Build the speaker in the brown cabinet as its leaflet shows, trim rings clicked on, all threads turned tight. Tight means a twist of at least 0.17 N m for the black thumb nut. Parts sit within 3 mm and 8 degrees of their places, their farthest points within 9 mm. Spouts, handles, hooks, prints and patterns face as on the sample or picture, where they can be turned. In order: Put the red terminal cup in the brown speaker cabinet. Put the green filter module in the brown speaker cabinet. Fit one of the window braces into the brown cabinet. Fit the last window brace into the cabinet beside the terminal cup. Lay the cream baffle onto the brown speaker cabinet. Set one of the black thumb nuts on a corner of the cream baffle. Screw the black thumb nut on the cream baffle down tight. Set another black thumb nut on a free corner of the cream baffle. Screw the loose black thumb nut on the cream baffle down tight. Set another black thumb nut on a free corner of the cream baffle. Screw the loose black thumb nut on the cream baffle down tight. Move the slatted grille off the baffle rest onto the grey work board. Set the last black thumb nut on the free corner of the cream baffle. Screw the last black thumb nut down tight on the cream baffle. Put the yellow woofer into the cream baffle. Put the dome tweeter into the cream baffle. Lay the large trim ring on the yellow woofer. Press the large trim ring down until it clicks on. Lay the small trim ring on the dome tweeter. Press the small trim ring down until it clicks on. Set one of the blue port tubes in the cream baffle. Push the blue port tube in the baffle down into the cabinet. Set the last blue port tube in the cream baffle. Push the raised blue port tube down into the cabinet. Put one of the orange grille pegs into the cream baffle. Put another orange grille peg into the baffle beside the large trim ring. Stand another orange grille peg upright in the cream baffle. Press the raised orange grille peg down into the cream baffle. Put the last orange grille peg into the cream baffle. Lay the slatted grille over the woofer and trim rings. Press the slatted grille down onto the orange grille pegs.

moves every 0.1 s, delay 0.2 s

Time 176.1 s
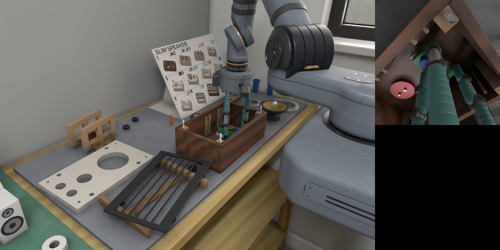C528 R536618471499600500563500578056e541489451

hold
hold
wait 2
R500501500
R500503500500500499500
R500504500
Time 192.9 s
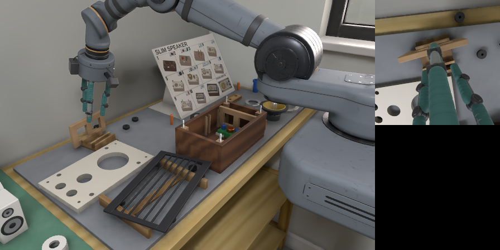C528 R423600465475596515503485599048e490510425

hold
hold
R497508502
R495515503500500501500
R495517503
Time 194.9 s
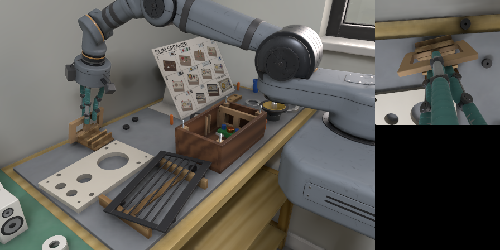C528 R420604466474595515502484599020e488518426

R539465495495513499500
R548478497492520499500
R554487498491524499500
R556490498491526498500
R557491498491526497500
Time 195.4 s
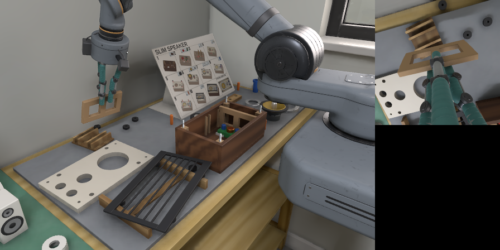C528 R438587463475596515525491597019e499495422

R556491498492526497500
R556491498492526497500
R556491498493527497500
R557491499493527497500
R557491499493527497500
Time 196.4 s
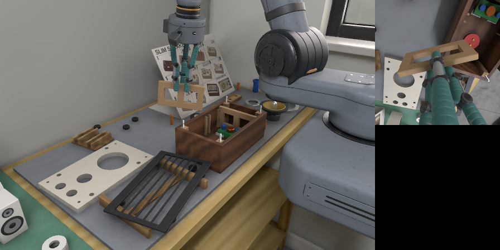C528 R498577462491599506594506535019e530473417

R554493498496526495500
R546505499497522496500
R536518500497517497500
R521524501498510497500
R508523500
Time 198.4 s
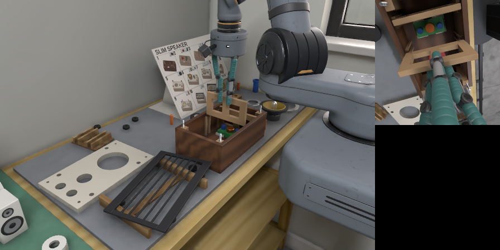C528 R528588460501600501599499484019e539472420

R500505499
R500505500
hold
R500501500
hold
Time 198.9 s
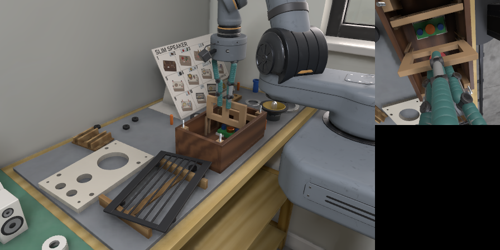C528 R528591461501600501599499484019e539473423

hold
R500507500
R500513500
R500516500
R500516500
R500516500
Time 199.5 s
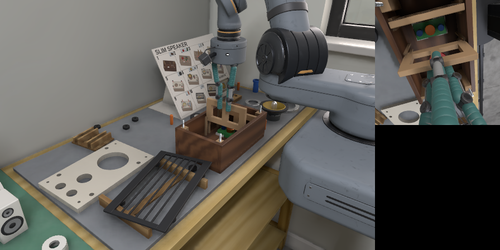C528 R528594461501600501599499484019e538474425

R500516500
R500515500
R500515500
R500513500
R500509500
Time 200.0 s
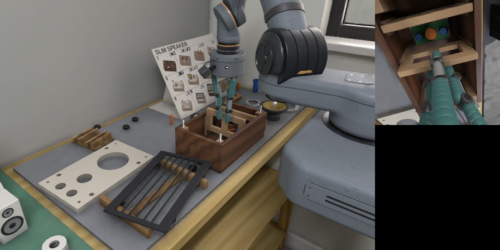C528 R528603461501600501599499484019e536479431

R500504500
hold
hold
R500500500
hold
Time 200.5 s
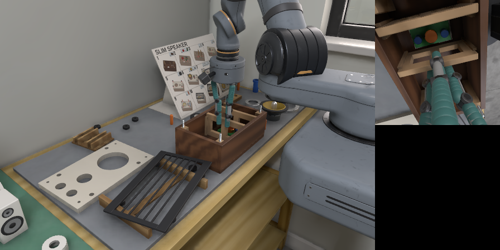C528 R528606461501600501599499484019e535481434

hold
hold
R500500500500500500510
hold
hold
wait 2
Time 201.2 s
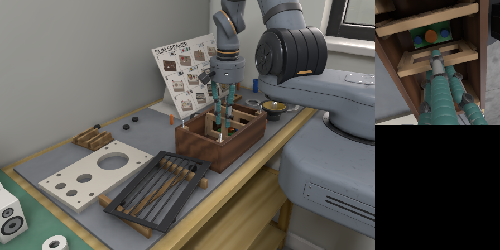C528 R528606461501600501599499484027e535481434

hold
R500496500
R500485500
R500471500
R500458500
R494455497500497500514
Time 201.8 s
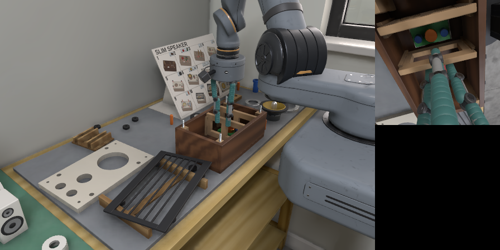C528 R528604461501600501599499484030e536479432

R482461490500490500500
R470475483499482499500
R460493479499477499500
R455508476499474500500
R454513475499473500500
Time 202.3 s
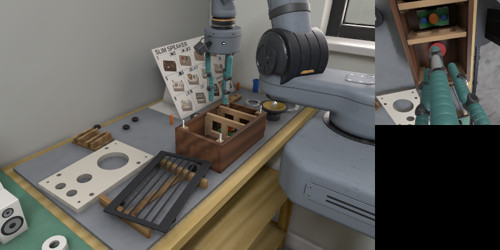C528 R522584457501600502600499498042e537471416

R455513475499473501500
R455513475499473501500
R456513475499474501500
R455513476500474501500
R455514476500473501500
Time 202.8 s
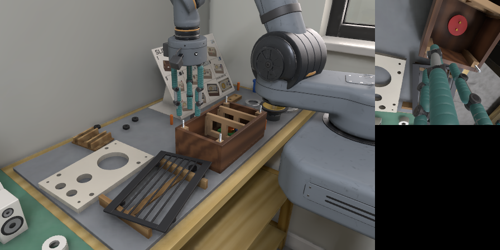C528 R498590444502600501589498546044e523474412

R455513475499473501500
R455513475499474501500
R456513476500474501500
R456513476500473501500
R455513476499473501500
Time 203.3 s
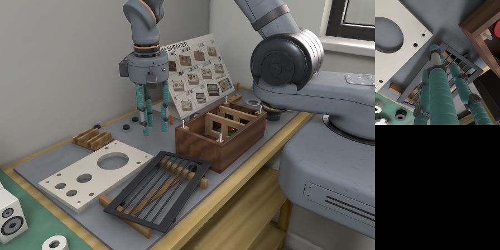C528 R473597430502600500556499583044e506481407

R455513476499474501500
R455514476499474502500
R455514475500474502500
R455513476500474501500
R455513476500473501500
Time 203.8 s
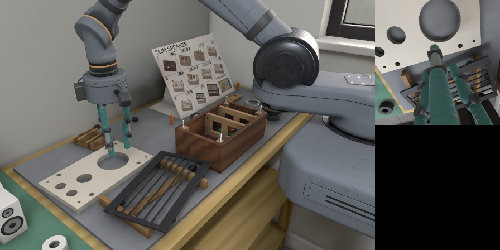C528 R449604417501600500510500600044e490493401

R457515478499474501500
R463517481499479501500
R477519488500487502500
R490517495500494502500
R497509500
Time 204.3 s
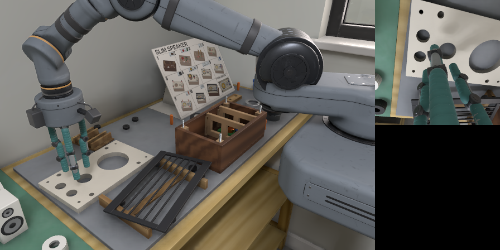C528 R426612404501600500464500593043e477512394

hold
hold
hold
R500508500
R500516501
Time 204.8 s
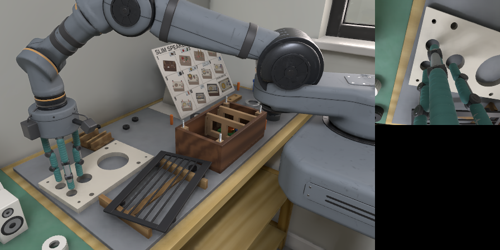C528 R424616403500600500459500591044e475516393

R499518501
R499514501500500501482
R500507500
R501502499500500500500
hold
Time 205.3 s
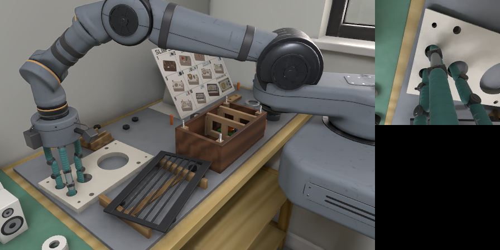C528 R423623403499600500459500591044e474520393

hold
hold
hold
R500500500
hold
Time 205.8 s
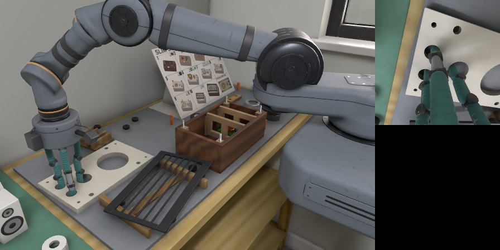C528 R424623403500600500459500591035e474520393

hold
R500498500
R500487500
R500474500
R500459501
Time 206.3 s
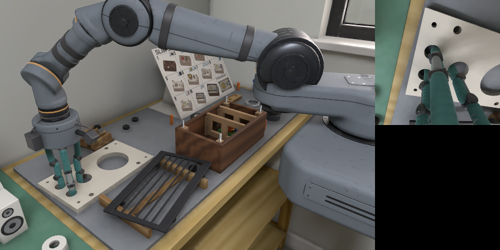C528 R424623403499600500458500591035e474520393

R501449500
R505446502501504499500
R512451507501510499500
R526464515501521499500
R538477522500531499500
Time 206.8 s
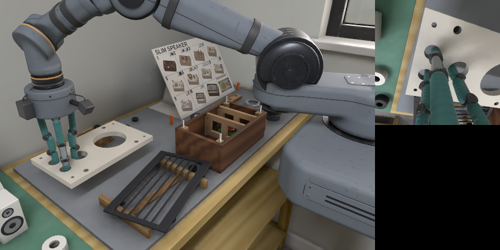C528 R424602404499600500461500592035e479507393

R544487526500536499500
R546493527500537499500
R547495526501538498500
R547495525501538497500e524481506
R547495525500538498500
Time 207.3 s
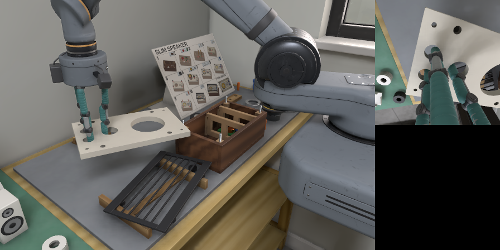C528 R443591415497600500515501599035e493489399

R546496525500538498500
R547496526500538498500
R546495526500538498500
R546495526500538498500
R546495526499538498500
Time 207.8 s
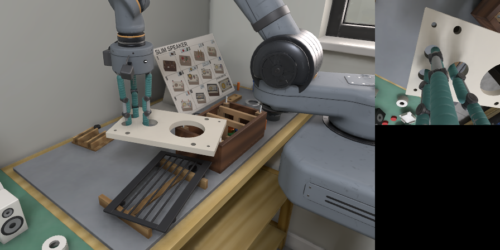C528 R468589429498600501577502564035e508479404

R547496526499538498500
R546496526499538498500
R546496526499537498500
R546495525499537498500
R546495526499538499500
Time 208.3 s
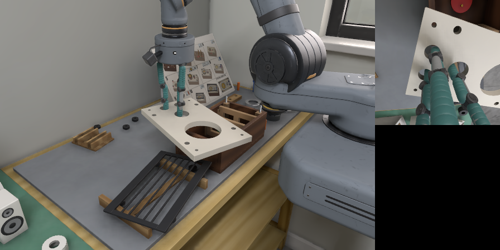C528 R493587444498600501600502496035e522474409

R545496526500538499500
R545496526500537499500
R542496524499535499500
R526497515499522500500
R509498505
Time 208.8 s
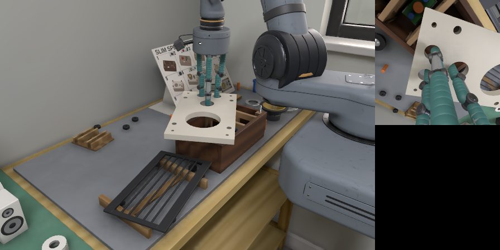C528 R517585458499600502573502431035e534472415

R500499499
hold
hold
hold
R516504509498513501500
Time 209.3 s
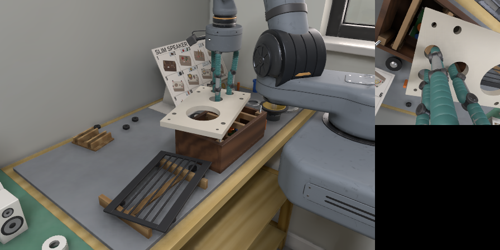C528 R524584461500600502558501419035e537472418

R529509516498525501500
R525515514498520501500
R511518506499508500500
R501512500
hold
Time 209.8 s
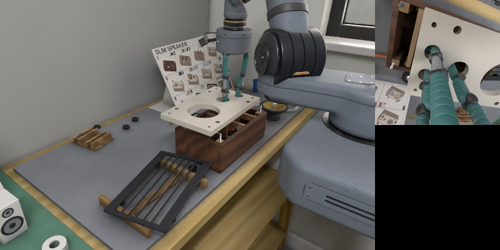C528 R533588466499600500537500407035e541474424

hold
hold
R505501506
R510503512
R516503518
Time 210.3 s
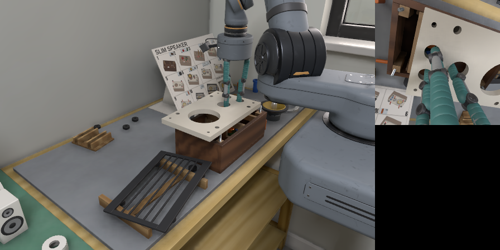C528 R533592467500600500536500407035e540476426

R518503521
R515503517500500502500
R511502512
R506500506
hold
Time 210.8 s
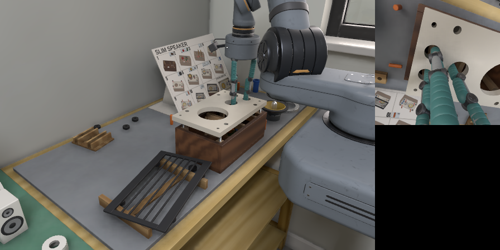C528 R541594475499600500536500407035e545478434

R500501500
R500503499499499500500
R500504499
R500504500
hold
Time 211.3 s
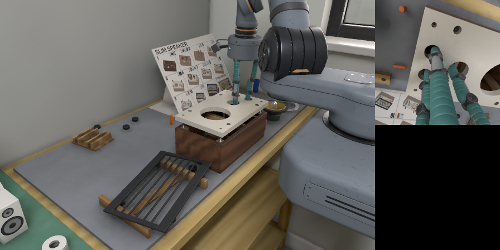C528 R542595477499600501536501407035e546479435

hold
hold
R500506500
R500513500
R500513500
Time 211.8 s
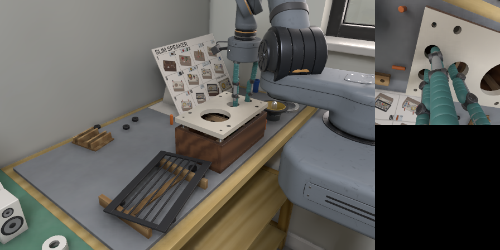C528 R542596477499600500536501407035e546480436

R500508500
R500503499
hold
hold
R500499501
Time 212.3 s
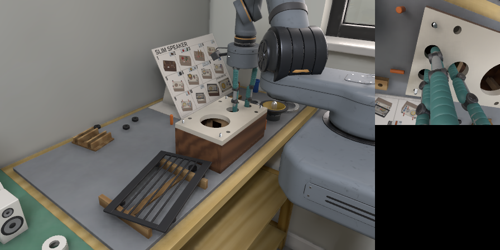C528 R542601477499600500536501407035e545482439

hold
hold
hold
R500499500
hold
hold
hold
R500500500500500500510
R500500500500500500509
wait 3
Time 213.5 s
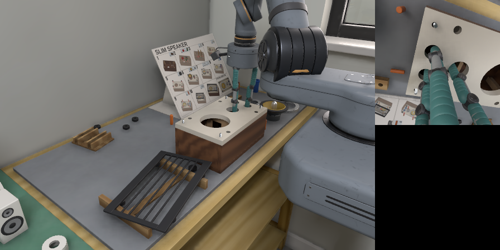C528 R542601477499600501536501407040e545482439

hold
R500497500
R500487500
R498475500
R488466501500497501500
R475467502501494501500
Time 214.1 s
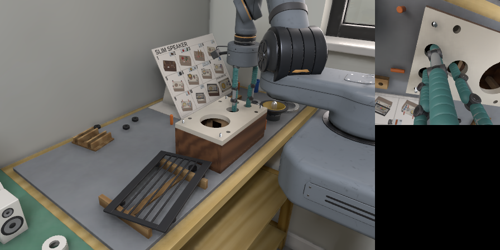C528 R542598477499600500536501407044e545481438

R460484504501491502500
R449503505501488503500
R445513506501487503500
R445514506502487504500
R446514506503488504500
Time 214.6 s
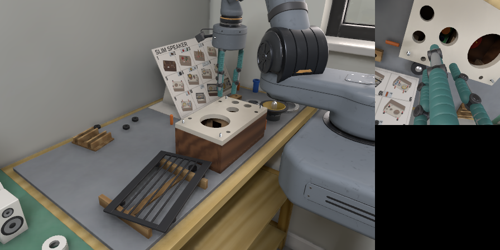C528 R526588478496600502548503412044e539478432

R446514506503488504500
R446515506503487504500
R445515506504487504500
R445514506504488504500
R446514505504488504500
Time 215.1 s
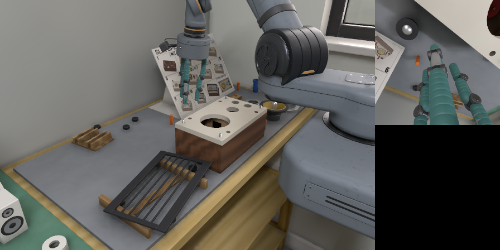C528 R497595482490599504567509426044e525487437

R446514506504487504500
R445515507504487504500
R446515507504488503500
R447515506504488503500
R449517506504489504500
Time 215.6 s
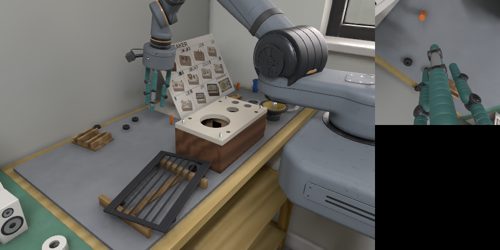C528 R468602484484599506581517444044e510500439

R455521506504490504500
R472524505503494503500
R488522503502497502500
R497513502
hold
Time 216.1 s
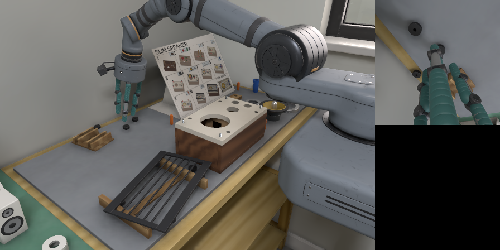C528 R444612486479597508589522461044e499520441

hold
hold
R499508502
R498516503
R497519502
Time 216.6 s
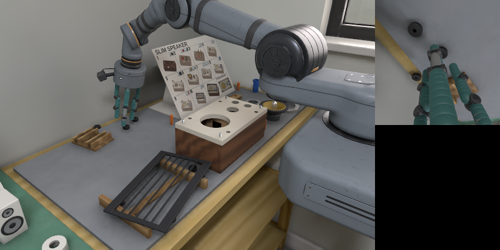C528 R444616487478597509589524462044e498522442

R497514502500500500482
R498507501
hold
R500502500
hold
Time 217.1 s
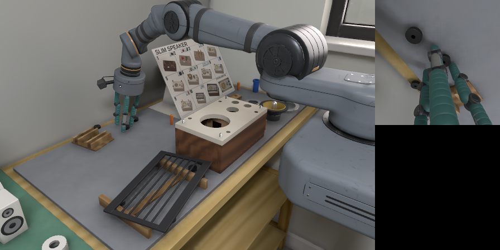C528 R442622488478597509589524462039e497529443

hold
R500499500
R500488500
R502475500500499500500
R514465498500496500500
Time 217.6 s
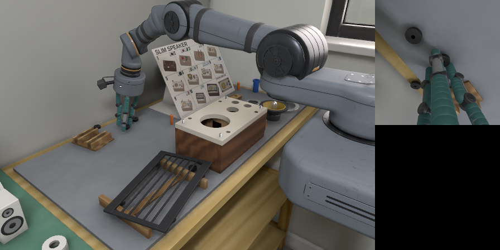C528 R442623488478597509589524462028e498529443

R529463496500493499500
R542471496500489499500
R550481495500487498500
R553486494499486498500
R553486493499486498500
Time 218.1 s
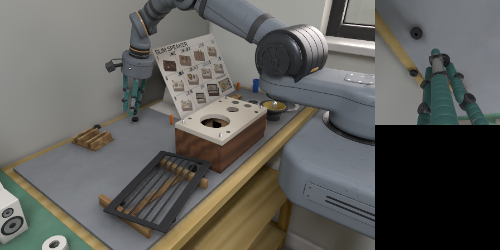C528 R453607487477597508593524471028e504509442

R553486494499486498500
R553486494499486499500
R553486494499486499500
R554486494498486499500
R553486494498485499500
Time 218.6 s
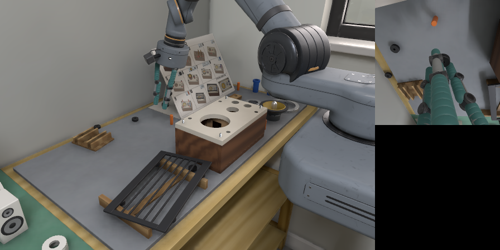C528 R481599483478598503597522496028e521491442

R553487494499485499500
R553487494499486499500
R553486493499486500500
R553486494499486500500
R553486494499486500500
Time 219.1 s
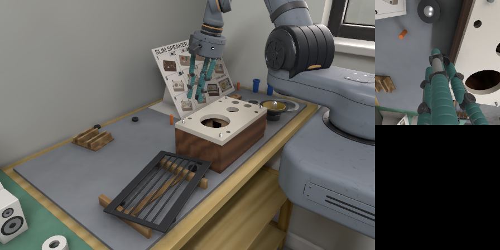C528 R509592480479598497595521521028e539481441

R553487494499486500500
R553487494499486500500
R552487495498485500500
R551489495498486501500
R544502496499488501500
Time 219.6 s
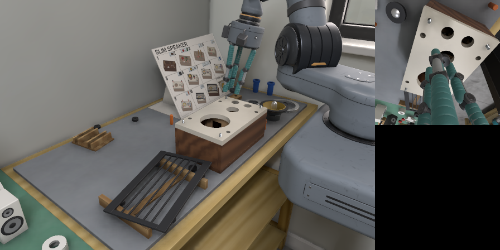C528 R537585477480598491587522545028e557474439

R535515496499491500500
R519523497499495500500
R506522499
R501514500
hold
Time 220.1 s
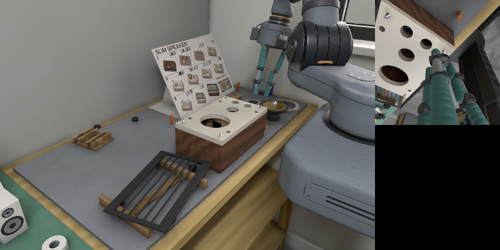C528 R558588474480597486576524560028e569475443

hold
hold
hold
R499500500
R499501498
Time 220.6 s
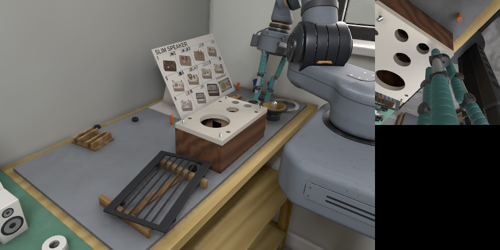C528 R558591474480597486576524560028e570476445

R499502496
R499503495500500499500
R499503496
R498503495
R499503495
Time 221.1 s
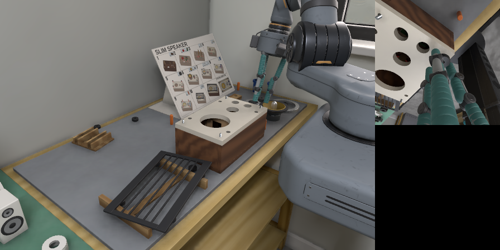C528 R558592473481597486576524560028e569476445

R499502496
hold
R500501499
R500503500
R500505500
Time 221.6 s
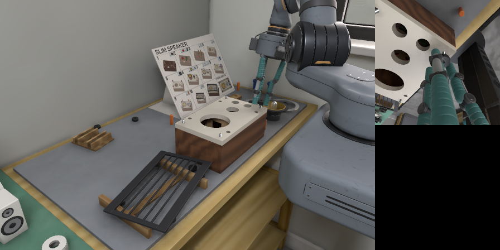C528 R557593471481597486576523560028e568476444

R500506500
R500506500
R500504500
R500502500
R500500500
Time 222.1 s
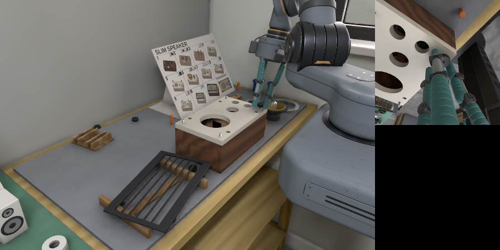C528 R557596471481597486576523560028e568477446

hold
hold
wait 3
R500500500500500500517
hold
hold
